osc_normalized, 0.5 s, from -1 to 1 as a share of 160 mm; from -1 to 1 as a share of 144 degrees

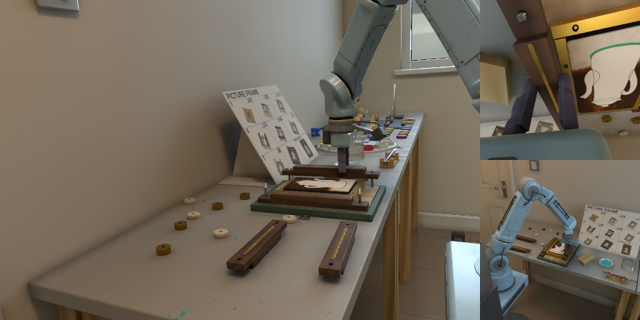R 409 -273 69, 0 0 -100, 1 100 0, 29. Base. Camera 203 691 304, 44 -87 -20, -90 -43 -7

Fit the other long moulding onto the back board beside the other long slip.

[-0.001, 0.000, -0.114, 0.000, 0.000, 0.000, 1.00, 0.000, 0.000, 0.000]
